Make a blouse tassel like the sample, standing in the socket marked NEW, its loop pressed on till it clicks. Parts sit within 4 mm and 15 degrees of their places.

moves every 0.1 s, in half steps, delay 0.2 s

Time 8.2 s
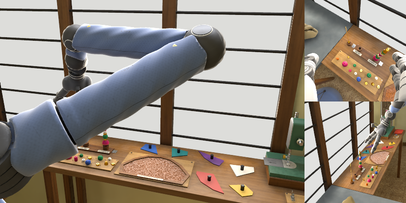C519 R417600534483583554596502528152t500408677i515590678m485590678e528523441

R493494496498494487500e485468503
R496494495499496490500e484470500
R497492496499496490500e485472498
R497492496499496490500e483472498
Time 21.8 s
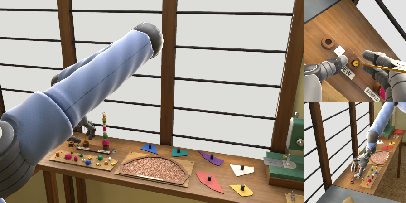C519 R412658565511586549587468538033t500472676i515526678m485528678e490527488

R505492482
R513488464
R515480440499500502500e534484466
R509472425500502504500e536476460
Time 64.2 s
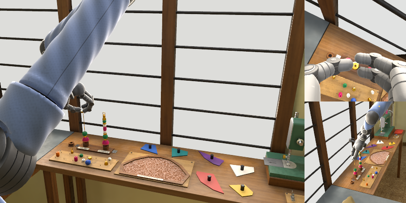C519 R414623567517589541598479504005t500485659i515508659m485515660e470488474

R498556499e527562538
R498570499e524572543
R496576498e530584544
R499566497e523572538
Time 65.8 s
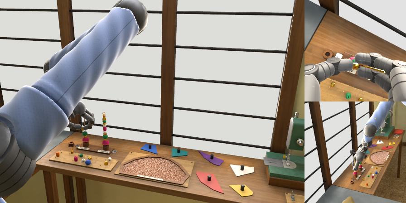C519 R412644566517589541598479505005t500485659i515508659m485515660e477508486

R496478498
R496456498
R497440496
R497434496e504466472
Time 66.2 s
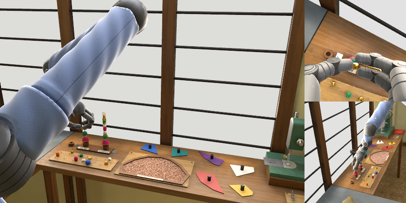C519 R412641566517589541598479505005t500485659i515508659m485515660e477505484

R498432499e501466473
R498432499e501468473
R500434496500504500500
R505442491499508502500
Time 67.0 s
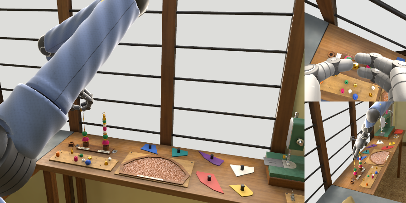C519 R415620562519590539598481495005t500485659i515508659m485515660e479495475

R531550456495536504500t500503498m500497499e509524512
R531550456495536504500t500504498e511526513
R529550459495536504500i500499500e515530515
R530552462495536504500t500504498m500496498e516534516
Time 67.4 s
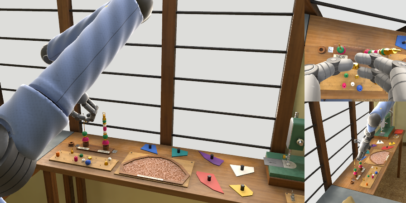C519 R423631553525592530594485470004t500485659i515508659m485515660e481500477

R530554462495534504500m500495498
R528554461495534504500
R527556463495536504500
R526558466495536504500
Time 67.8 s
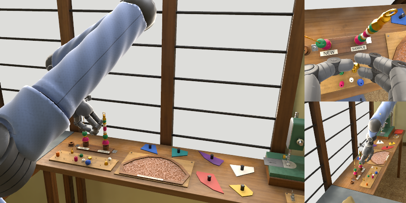C519 R430643544528594520584487447004t500486659i515507659m485516661e485507480

R525558471495534504500
R523556474497532505500e522544510
R516550479497528505500
R510536485496522503500
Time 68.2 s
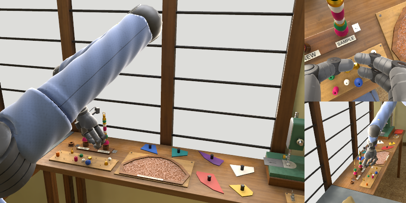C519 R436656537528595510567488427004t500486659i515507659m485516661e490516482

R505518491t500503498m500495497
Rt500502499i500501500
hold
hold
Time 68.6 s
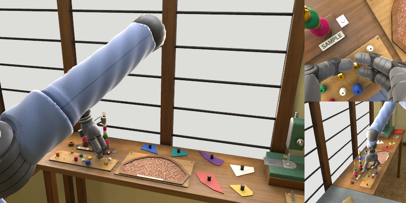C519 R438663534527596505557487419004t500486659i515507659m485516661e491520484

R497508501m500496498
R497516501502500501500
R498516499
R498510499
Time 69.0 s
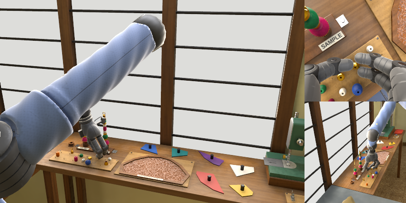C519 R438665534527596505558488419004t500485659i515508659m485516660e492522484

hold
hold
R498498499
hold
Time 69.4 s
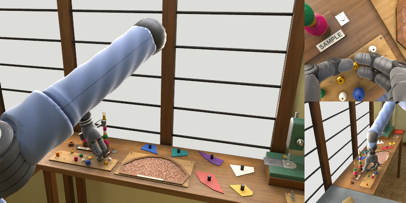C519 R438667534527596505558488419004t500485659i515508659m485516660e492523485

hold
hold
Rt500501499m500498499
Rt500500501m500499500
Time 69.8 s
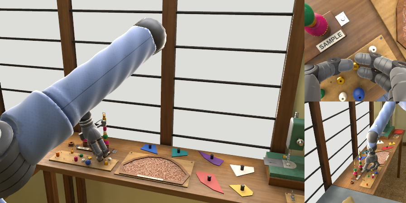C519 R438667535527596505558488419004t500485659i515508659m485516660e492523485

Rt500498500i500502500m500502500
Rt500497500i500503500m500503500
Rt500494499i500509500m500506500
Rt500494500i500511501m500505500
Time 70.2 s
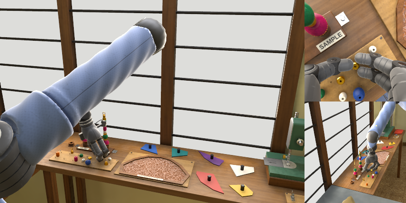C519 R438667534527596505558488419006t500484660i515509659m485516660e492523485

Rt500495500m500503500
Rt500498500
hold
Ri500501500
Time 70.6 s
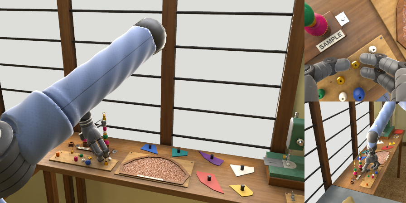C519 R438667534527596505558488419020t500478659i515520660m485521661e492523485

R498494499501500494500
R498490499505500482500
R496488498506500476500
R496490498506500476500
R496492498505500482500
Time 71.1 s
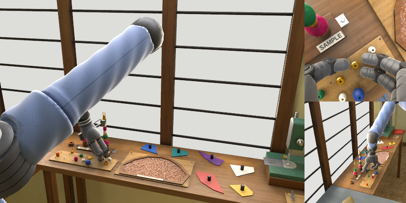C519 R438666535534594508557486419021t500477659i515521660m485521661e484521489

R498494499503500490500
hold
hold
hold
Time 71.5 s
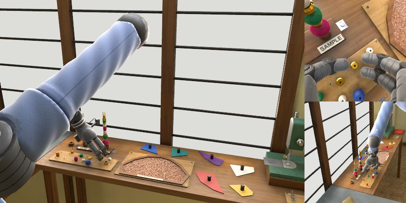C519 R439665535544589510555482418021t500477659i515521660m485521661e478520493

R495504497
R495512497e493508508
R496512498e493508508
R496508498e500510504
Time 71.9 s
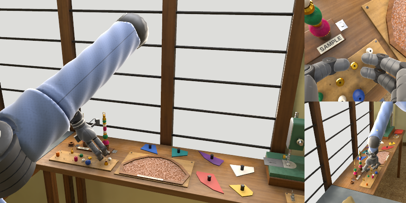C519 R438666535544589510555482418021t500477659i515521660m485521661e477520494

hold
Rm500499500
hold
hold
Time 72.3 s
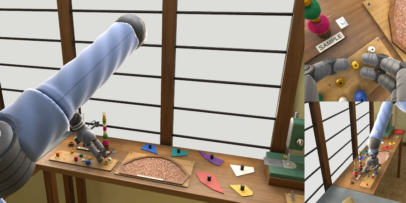C519 R438667535544589510555482418021t500478659i515521660m485521660e476521494

R499500497t500505500i500495500m500495500
R499498497
Ri500495500m500495500
Rt500503500i500495500m500495500
Rt500503500i500495500m500495500
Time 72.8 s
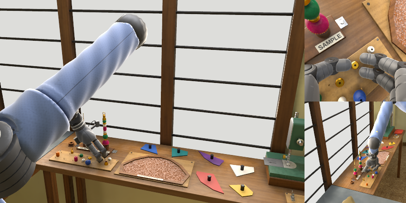C519 R438667534544589510555482418012t500482659i515516660m485518660e476521494

Rt500503500i500495500
Rt500499500i500495500m500500501
Ri500495500
Rt500501499i500500499m500499500
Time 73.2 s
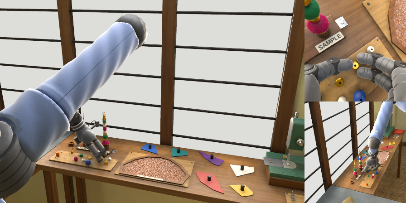C519 R438667534544589510555482419006t500484659i515511660m485515660e476521494

Rt500504498i500499499m500497499
Rt500505498
Rt500504498
hold
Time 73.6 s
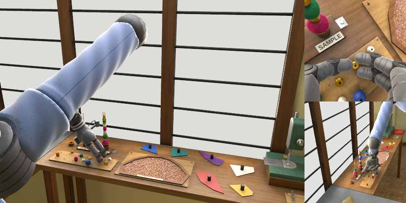C519 R438667534544589510555482418005t500485659i515508659m485516660e476521494

Rm500496499
hold
R498496499
R498478499501494498500
R497456501501486498500t500503499
R491436504500476500500t500501499i500501500m500496498
R486424508500466500500
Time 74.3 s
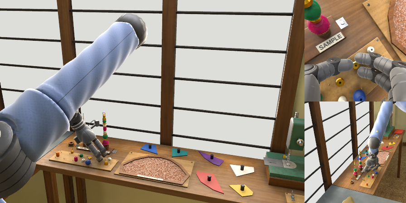C519 R438664535544589512558482420004t500485658i515508659m485516661e477517492

R481422514500462500500e516448459
R477424521500462500500t500502499
R472424526501462498500t500503499
R467426530501462498500i500499500
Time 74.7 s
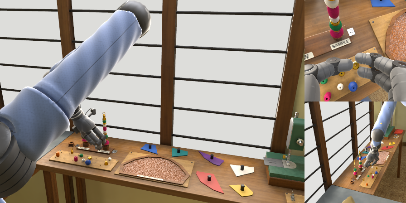C519 R436651537540589521573482434005t500484659i515509659m485515660e479509485

R466430534500462500500m500496498
R463430534500460500500t500504498e518470464
R463436534500462500500m500495498e516474468
R459440537502462501500e514484474
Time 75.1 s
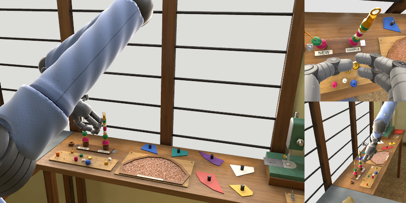C519 R428634545532589532590481461004t500485659i515508659m485515660e482498475

R455452539502462501500e517494482
R457462540500462500500e514500492
R461478538500468500500e512508500
R466490529502476501500e509512505
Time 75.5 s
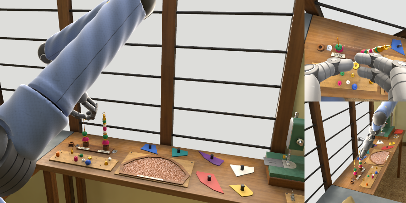C519 R420622554522589540598481489004t500485659i515508659m485515661e483495472

R480496516502486501500e508512502
Rt500503499
Rt500502499
Ri500501500m500496498
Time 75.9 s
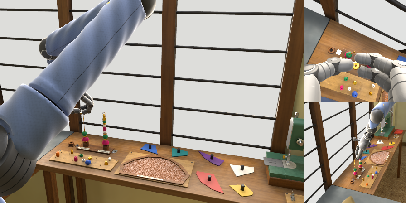C519 R414621559515589543598481503004t500485659i515508659m485515661e483495472

R497498501
R497498514501500507500
R497498526501500514500
R501498532502500517500
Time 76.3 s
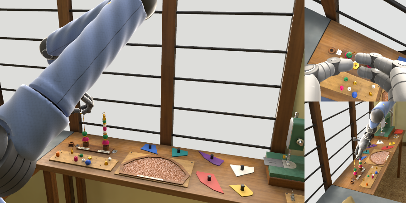C519 R414620560514589543598482504005t500485659i515509659m485515661e485497472

R500498530501500514500
R496496516
hold
R495496497502500501500
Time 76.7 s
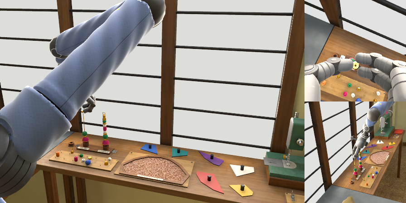C519 R414621566505590543600493503005t500485659i515509659m485515661e491502471

hold
hold
R500498500
R500502500
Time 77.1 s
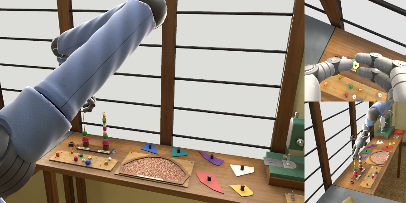C519 R414621566504590544600494503005t500485659i515509659m485515661e491502471

R500508500
R498514499
R498520499
R496528498
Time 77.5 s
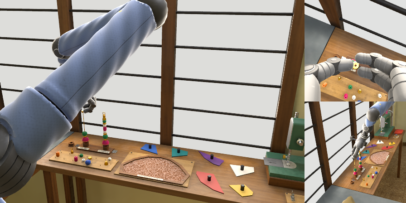C519 R414622567504590544600494503005t500485659i515509659m485515661e492503471

R496546498e506528519
R498564499502500501500e505538523
R498576499e505546528
R496576498e504548530
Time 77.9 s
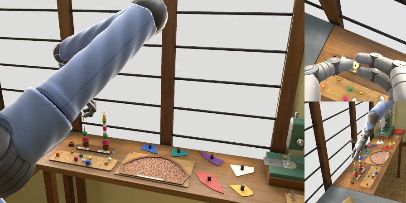C519 R414629567504590544600494503005t500485659i515509659m485515661e492506474

R496556498
R496534498
R497514496
hold
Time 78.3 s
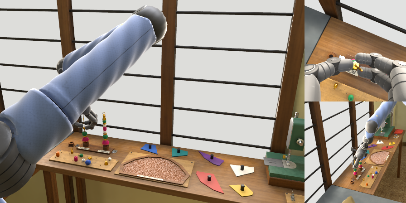C519 R414645567504590544600494503005t500485659i515509659m485515661e492516480

R498498499
hold
hold
R498496499
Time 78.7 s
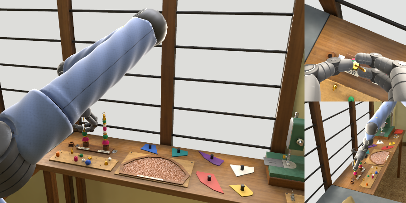C519 R414647566504590544600494503005t500485659i515509659m485515661e492516481

hold
R498494499
R498496499
hold
hold
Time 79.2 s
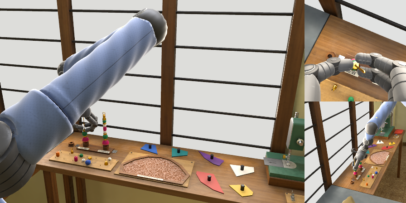C519 R414647567504590544600494503005t500485659i515509659m485515661e492516480

hold
Rt500501500m500498499
Rt500500501m500499500
Rt500498500i500502500m500502500
Rt500497499i500503500m500503500
Rt500494499i500509500m500506500
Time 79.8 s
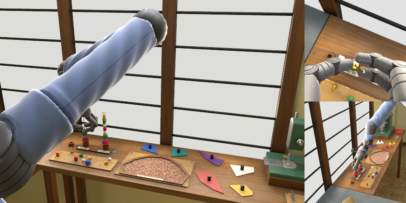C519 R414647567504590544600494503005t500485660i515509659m485515661e492516480

Rt500493500i500511501m500506500
Rt500495500m500504500
hold
hold
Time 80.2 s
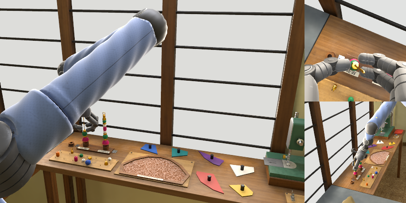C519 R414647567504590544600494503019t500478659i515518660m485521661e492516480

Rm500500499
R498494487
R499488465
R509488443498502499500
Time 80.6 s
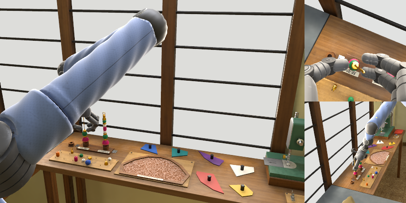C519 R414646566504590544600494503023t500476659i515521660m485522660e493516480

R525494425499506497500e526486469
R547506423498512495500e526490469
R567520432498518492500e527500476
R579530443496524491500e530516482
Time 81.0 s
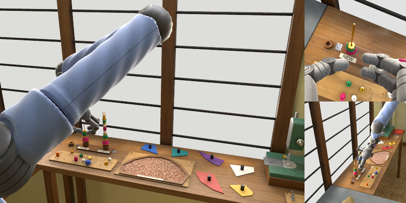C519 R420646552507590544600492499023t500476659i515521660m485522660e497513474

R584534451496524491500e544546486
R583536452496524491500e546550487
R581534456497524489500e533532491
R567528461499520490500e517516494
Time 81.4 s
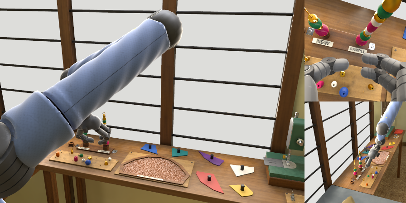C519 R439653540519590540598487482023t500476659i515521660m485522660e506519469

R548520471499516493500
R528510481498510495500
hold
R501498498
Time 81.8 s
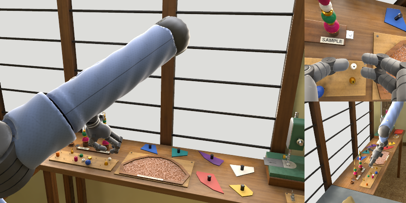C519 R450658533528589536594482472023t500476659i515521660m485522660e509521468

hold
hold
R496510500
R493524501
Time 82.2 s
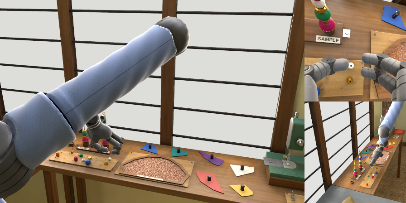C519 R451658533528589536594482471023t500476659i515521660m485522660e509521468

R495532502
R496532498
R496524498
R496514498500500500500
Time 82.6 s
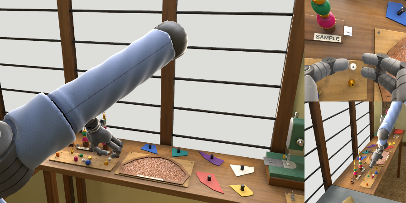C519 R450665534529589536594481471023t500476659i515521660m485522660e508526472

R496506498
hold
hold
hold
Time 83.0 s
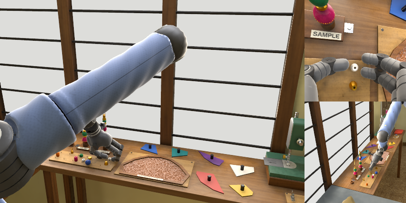C519 R450667534529589535594481471022t500477659i515521660m485522660e508528473

hold
Rt500501500
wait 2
Rt500505500i500495500m500495500
hold
R498498499t500504500i500495500m500495500
Rt500503500i500495500m500495500
Rt500503500i500495500m500495500
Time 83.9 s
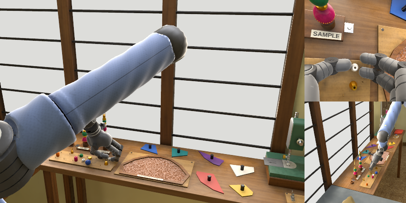C519 R450667534529589535594481471014t500482659i515517660m485518660e508528473

Rt500503500i500495500
Rt500504500i500495500m500496501
Rt500499500i500495500m500501501
Rt500500499i500500499m500499500
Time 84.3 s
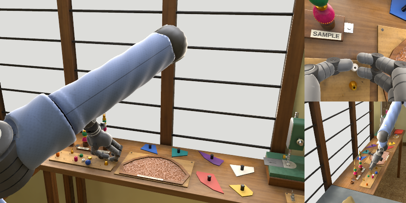C519 R450667534529589535594481471005t500485659i515511660m485514660e508528473

Rt500502498i500500499m500498499
hold
Rt500503499i500499500
hold
